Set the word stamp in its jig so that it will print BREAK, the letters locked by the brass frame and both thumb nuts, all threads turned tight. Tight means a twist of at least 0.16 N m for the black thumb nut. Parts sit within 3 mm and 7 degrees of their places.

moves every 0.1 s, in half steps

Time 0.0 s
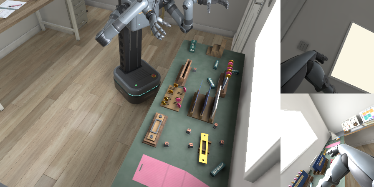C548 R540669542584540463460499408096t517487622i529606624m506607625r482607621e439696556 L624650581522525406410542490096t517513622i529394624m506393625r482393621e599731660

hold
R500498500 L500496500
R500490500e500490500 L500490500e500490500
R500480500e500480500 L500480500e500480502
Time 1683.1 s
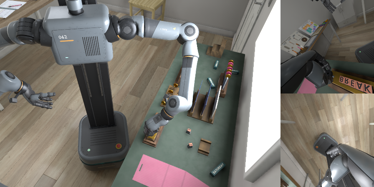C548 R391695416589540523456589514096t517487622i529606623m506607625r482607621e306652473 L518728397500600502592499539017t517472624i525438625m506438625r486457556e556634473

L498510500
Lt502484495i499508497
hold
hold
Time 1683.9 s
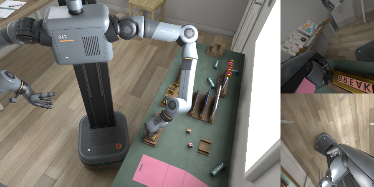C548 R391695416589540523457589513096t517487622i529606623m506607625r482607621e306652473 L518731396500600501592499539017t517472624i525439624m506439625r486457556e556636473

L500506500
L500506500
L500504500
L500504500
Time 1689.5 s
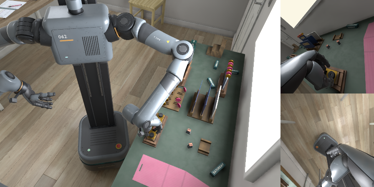C548 R391695416589540523457589513096t517487622i529606623m506607625r482607621e306652473 L519729396501600499415500448035t517479624i526427625m506427625r487460566e546636436

L500500500502392500500
L500500500500392500500
L502500500500392500500
L502500500500392502500
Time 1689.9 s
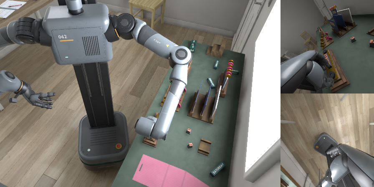C548 R391695416589540523457589513096t517487622i529606623m506607625r482607621e306652473 L519729396502600501482501402035t517479624i526427625m506427625r487460566e545642437

L500500502500392502500
L502500502498392500500
L502500502498392500500
L501500504500392500500
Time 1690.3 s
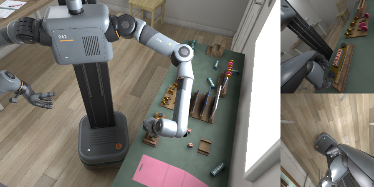C548 R391695416589540523457589514096t517487622i529606623m506607625r482607621e306652473 L519729396501600501561500420035t517479624i526427625m506427625r487460566e549645447

L501500504500392500500e529482571
L500500502498392500500
L500504502498392500500
L499506504498396500500
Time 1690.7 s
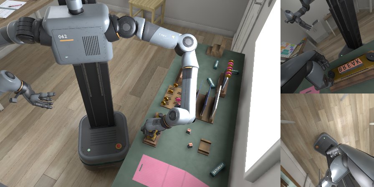C548 R391695416589540523457589513096t517487622i529606623m506607625r482607621e306652473 L519730396501600502600499492035t517479624i526427625m506427625r487460566e554641463

L499510504498414500500
L498516502498438500500
L496518501498468500500
L496514501
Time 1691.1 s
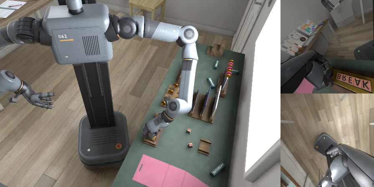C548 R391695416589540523457589513096t517487622i529606623m506607625r482607621e306652473 L519733397500600502592499540035t517479624i526427625m506427625r487460566e556637472

hold
hold
L500500500
hold
Lt500496500i500503500m500503500
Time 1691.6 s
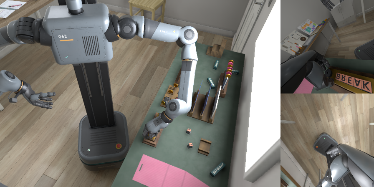C548 R391695416589540523457589513096t517487622i529606623m506607625r482607621e306652473 L519734397500600501592499539035t517479624i526427625m506427625r487460566e556637472

L500500502t500494500i499506500m500505500
L500500502500502500500m500505500
L500500502500504500500t500495500i499506500m500505500
L500500500500506500500t500495500i499506500m500505500
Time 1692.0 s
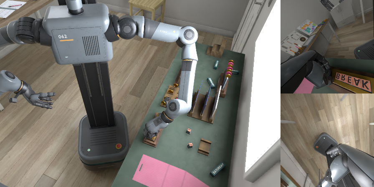C548 R391695416589540523457589513096t517487622i529606623m506607625r482607621e306652473 L519734397500600501592499538024t517473624i525433625m506432625r487460566e556638472

L500500500500506500500i499506500m500501500
L500500502500510500500t500495500i500501500
L502500502500522500500t500496499i500503499m500503499
L502500500500538500500t501490497i499506498m500507498r500500498
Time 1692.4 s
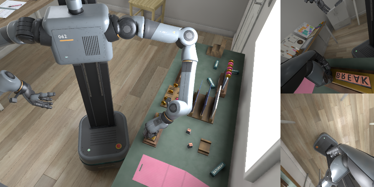C548 R391695416589540523457589513096t517487622i529606623m506607625r482607621e306652473 L519734397500600501596499528019t517470624i525435625m506433625r487460566e556639470

L502500498500568498500t502485495i499510497m500510497r500500497
L502500498500596498500t502484495i499510497
L502500498500606500500t502483494i499510497m500510496r500500497
L500500498502608500500r500500497
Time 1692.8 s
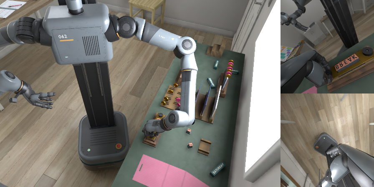C548 R391695416589540523456589513096t517487622i529606623m506607625r482607621e306652473 L520734397501600500594500465016t517469624i525438625m506435625r487460563e552645457

L499500496502610498500
L497500497500610498500t501483495m500509497r500500497
L497500497500610498500
L497500497500610498500
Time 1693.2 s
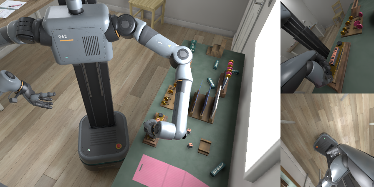C548 R391695416589540523456589513096t517487622i529606623m506607625r482607621e306652473 L520734396501600500536500407016t517470623i525438625m506435625r487460560e546646442

L496500499500610498500i499508498r500499498
L496500499500610500500
L494500499500610500500
L494500501500610498500m500508497r500499499
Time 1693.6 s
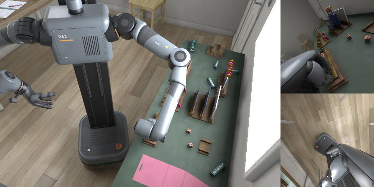C548 R391695416589540523457589514096t517487622i529606623m506607625r482607621e306652473 L520733395501600500455501411016t518470624i525437625m506437625r487459558e544643435

L496502501500610498500
L497502503498610500500
L497502505498610502500
L497500505500610500500e521456522
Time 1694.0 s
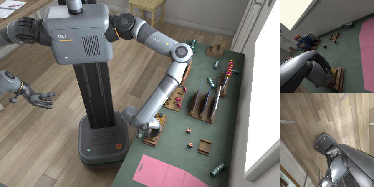C548 R391695416589540523457589514096t517487622i529606623m506607625r482607621e306652473 L519734395501600500404501474016t518470624i525437625m506436625r487458557e546636436

L497500505500610500500
L497500507500604502500
L497500507498586502500
L497500507498562502500
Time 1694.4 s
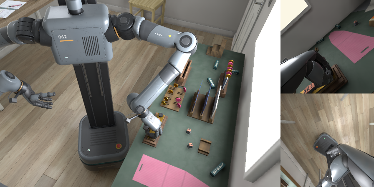C548 R391695416589540523457589514096t517487622i529606623m506607625r482607621e306652473 L518734395501600500412500547016t518470624i525437625m506436625r487458557e550627443

L499500506500534500500
hold
hold
Lt499483494i499510496r500499499
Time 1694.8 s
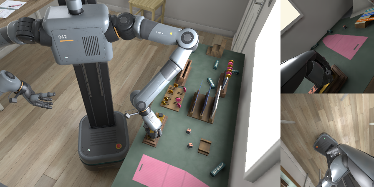C548 R391695416589540523457589514096t517487622i529606623m506607625r482607621e306652473 L518734395501600500420501560016t518470624i525437625m506436625r487458557e551625446

Lt499487496i499507497m500506498
Lt500496499i500503499m500502499r500501500
Lt501501500i500500501m500499500r500501501
Lt501501500i500499501m500499500
Lt500502500i500499500m500499500
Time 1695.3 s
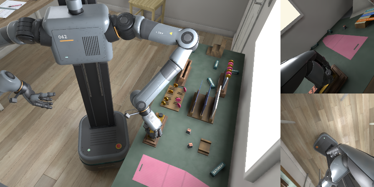C548 R391695416589540523457589514096t517487622i529606623m506607625r482607621e306652473 L518733396501600500420501560020t518471624i525435626m506434625r487458557e551625446

Lt500502500i500498500m500498500
Lt500505500i501494499m500495499r500500501
Lt499507500i501490498m500492499r500501505
Lm500495500r500501505
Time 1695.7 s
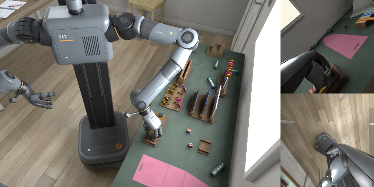C548 R391695416589540523457589513096t517487622i529606623m506607625r482607621e306652473 L518734396501600500420500560030t518476624i526429625m506429624r487458559e551625446

Li500497500m500498500r500501506
L500500500500496502500r500501505
L500492500500476502500i500502500
L500484498500452500500i500502500
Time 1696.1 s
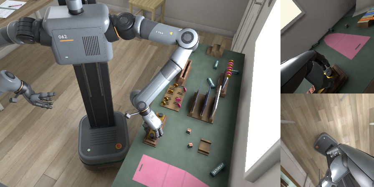C548 R391695416589540523457589513096t517487622i529606623m506607625r482607621e306652473 L518733396500600500415500553036t517479624i526426625m506427624r487460566e551625445

L499480496500424500500r500500501e480516459
L501482496500402500500
L501488496502394500500
L502496500502390500500
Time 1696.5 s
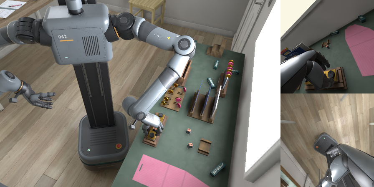C548 R391695416589540523457589513096t517487622i529606623m506607625r482607621e306652473 L519729395500600500401500488035t517479624i526427625m506427624r487460567e547631437

L502500500500390500500
L502500500500392500500
L504500499502392500500
L504500499500392502500
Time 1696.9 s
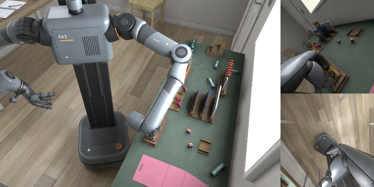C548 R391695416589540523457589513096t517487622i529606623m506607625r482607621e306652473 L519729395502600500444501417035t517479624i526427625m506427624r487460567e544639435

L502500502500392502500
L503500503500392500500
L503502503500392500500
L503500503500392500500
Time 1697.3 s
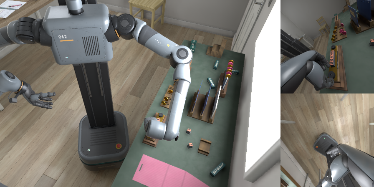C548 R391695416589540523457589513096t517487622i529606623m506607625r482607621e306652473 L520729396502600501524501403035t517479624i526427625m506427624r487460567e546644440

L503500503498392500500
L503500503498392500500e529488565
L501500504498392500500
L498500502498392500500
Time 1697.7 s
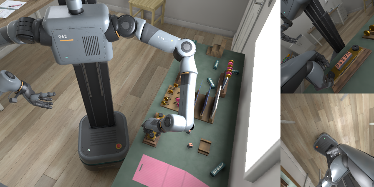C548 R391695416589540523457589513096t517487622i529606623m506607625r482607621e306652473 L520729396502600502588499452035t517479624i526427625m506427624r487460567e552642454

L497502503498392500500
L497506505498396500500
L499512504498416500500
L498516502498440500500
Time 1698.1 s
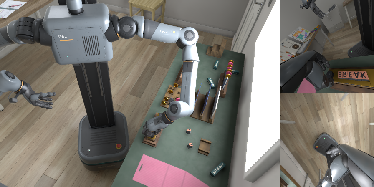C548 R391695416589540523457589513096t517487622i529606623m506607625r482607621e306652473 L519731397501600502597498526035t517479624i526427625m506427624r487460567e556636469

L498516500498468500500
L496514501498490500500
L498510500
hold
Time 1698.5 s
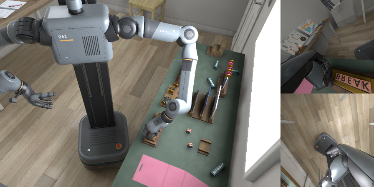C548 R391695416589540523457589513096t517487622i529606623m506607625r482607621e306652473 L519734397501600501592499540035t517479624i526427625m506427624r487460567e556636472

hold
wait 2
Lt500497500i500503500m500502500
L500500500500502500500t500495500i500505500m500505500
L500500500500504500500i500505500
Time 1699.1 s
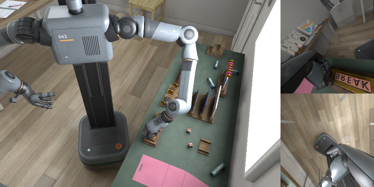C548 R391695416589540523457589513096t517487622i529606623m506607625r482607621e306652473 L519734397501600501592499539031t517477624i526430625m506429624r487460567e556636471

L500500500500504500500t500496500i500505500m500505500
L500500500500506500500t500496500i500505500m500505500
L500500500500512500500t500496500i500505500m500505500
L500500500500522500500t500496500i499505500m500499500
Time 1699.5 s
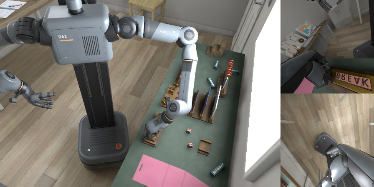C548 R391695416589540523457589513096t517487622i529606623m506607625r482607621e306652473 L519734397501600501594499533021t517472624i525435625m506434625r487460567e556637470

L502500502500536500500t500496500i500500499
L504500499500568500500t500496499i500502499m500503499
L502500498500596498500t501491497i500506498m500508498r500500498
L501500496500608498500t501490496i499507498m500510497r500500497
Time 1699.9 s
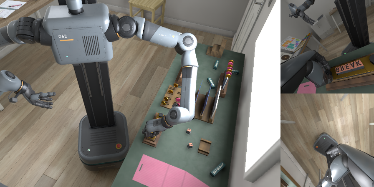C548 R391695416589540523456589513096t517487622i529606623m506607625r482607621e306652473 L520734397501600500599499485017t517469623i525437624m506434625r487460566e554642461

L501500496502610500500t501488496i499507498
L499498496502610498500t500486496m500509497r500500497
L497498497500610498500t500485496r500500497
L497498497500610498500
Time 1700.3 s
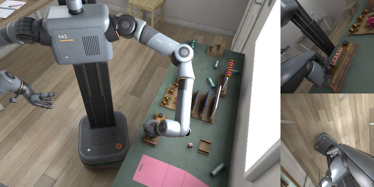C548 R391695416589540523456589513096t517487622i529606623m506607625r482607621e306652473 L520734396501600500555500416016t518469623i525439624m506435624r487460562e548646445

L497498497500610498500r500500497
L495500497500610498500
L496500499502610500500
L494498499502610500500r500499498
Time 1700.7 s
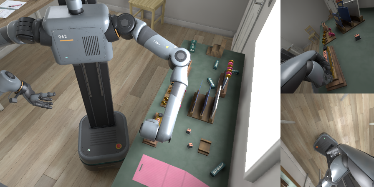C548 R391695416589540523457589514096t517487622i529606623m506607625r482607621e306652473 L520734395501600500475500403015t518469623i525439624m506436624r487460559e544643436

L494500501500610498500e498466482
L497502503498610500500
L497502503498610500500t497486496i499508498r500499499
L497502505498610500500
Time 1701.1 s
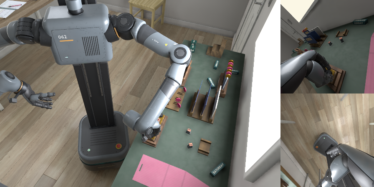C548 R391695416589540523457589514096t517487622i529606623m506607625r482607621e306652473 L519734395501600500412501453015t519469623i525438624m506436625r487459558e544636433

L495500507498612500500
L495500507500610500500
L498500509500606500500
L498500511500586500500
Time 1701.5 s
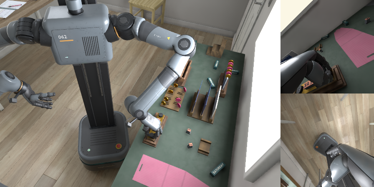C548 R391695416589540523457589514096t517487622i529606623m506607625r482607621e306652473 L519734395501600500406501534016t518469624i525439624m506436625r487458557e549628440

L498500511500562502500
L500502508500534502500
Lt498486495i500506498r500499499
L500500508
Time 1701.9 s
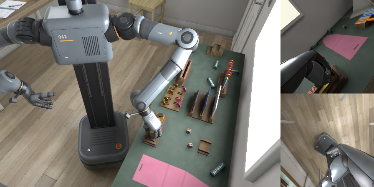C548 R391695416589540523457589514096t517487622i529606623m506607625r482607621e306652473 L518734395500600500420500560016t518469623i525438625m506435625r487458557e551624445

hold
Lt499490496i500505498m500507497
Lt500497499i500502499m500503499
Lt500501500i500499500m500499500
Lt500501500i500499500m500499500
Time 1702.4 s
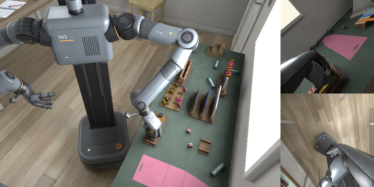C548 R391695416589540523457589514096t517487622i529606623m506607625r482607621e306652473 L518734395500600500420500560018t518470623i525437624m506434625r486457556e551624445

Lt500502500i500498500m500498500
Lt500502500i500498500m500498500
Lt500506501i501494500m500495500r500501502
Lt499508501i501492500m500494500r500502506
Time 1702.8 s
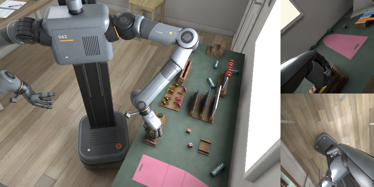C548 R391695416589540523457589513096t517487622i529606623m506607625r482607621e306652473 L518734396500600500420500560024t518473623i525432625m506431625r486457557e551624445

Lt499506500i501492499m500496499r500503507
Li500497500r500502506
L500500498r500500504
Lr500500503
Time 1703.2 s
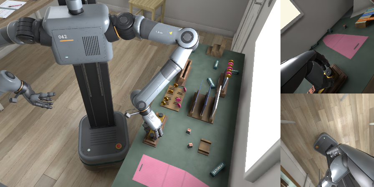C548 R391695416589540523457589513096t517487622i529606623m506607625r482607621e306652473 L518734396500600500420500559035t517479623i526426625m506427624r487460564e551624445

L500498500500496500500i500501500
L500492500500478500500
L500484500500452500500r500500501
L500480498500424500500
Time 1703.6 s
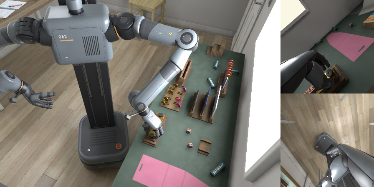C548 R391695416589540523457589513096t517487622i529606623m506607625r482607621e306652473 L518732396500600500410500544035t517479623i526427625m506427624r487460566e550625443

L502482498502402500500e478524456
L502490498502392500500
L501496496500392500500
L502500498500392500500
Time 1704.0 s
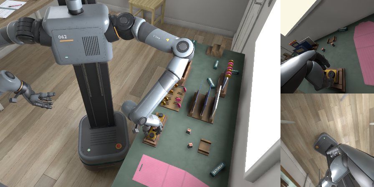C548 R391695416589540523457589514096t517487622i529606623m506607625r482607621e306652473 L519729395501600499406501467035t517479623i526427625m506427624r487460567e546632435

L504500499500392502500
L504500501500392502500
L502500502500392500500
L502500502500392500500
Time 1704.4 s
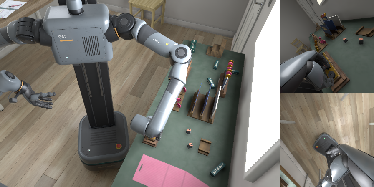C548 R391695416589540523457589513096t517487622i529606623m506607625r482607621e306652473 L520729395502600500462501408035t517479623i526427625m506427624r487460567e544639435

L502500502500392502500
L505500503500392502500
L505500503500392500500
L503500503500392500500e527494553
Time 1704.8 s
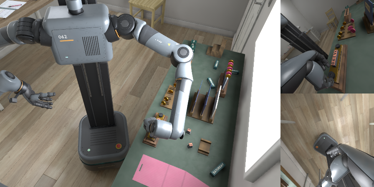C548 R391695416589540523457589513096t517487622i529606623m506607625r482607621e306652473 L520729396502600501543500410035t517479623i526427625m506427624r487460567e548643443

L501500504498392500500
L499500504498392500500
L499500504498392500500
L499504504498392500500
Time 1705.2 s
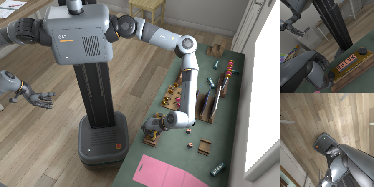C548 R391695416589540523457589513096t517487622i529606623m506607625r482607621e306652473 L520729397502600502596499471035t517479623i526427625m506427624r487460567e554640458

L498506502498396500500
L498512502498414500500
L497516503498440500500
L496518501498468500500
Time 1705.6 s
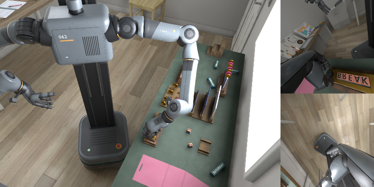C548 R391695416589540523457589513096t517487622i529606623m506607625r482607621e306652473 L519732397501600502594499535035t517479623i526427625m506427624r487460567e556634470

L498516500
hold
hold
hold
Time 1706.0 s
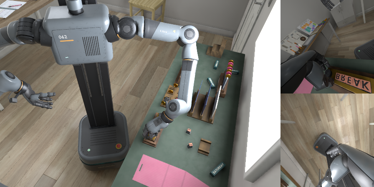C548 R391695416589540523457589513096t517487622i529606623m506607625r482607621e306652473 L519734397501600501592499539035t517479623i526427625m506427624r487460567e556635471

hold
hold
Lt500496500i500505500m500504500
L502500500500502500500
L500500500500504500500i500505500m500504500
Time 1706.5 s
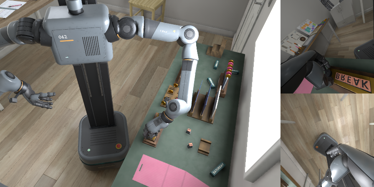C548 R391695416589540523457589513096t517487622i529606623m506607625r482607621e306652473 L519734397501600501592499538028t517475623i526431625m506430624r487460567e556635471

L500500500500504500500t500497500i500505500m500504500
L500500500500506500500t500497500i500505500m500504500
L500500500500512500500t500497500i500505500m500504500
L502500500500522500500t500497500i500505500m500499500
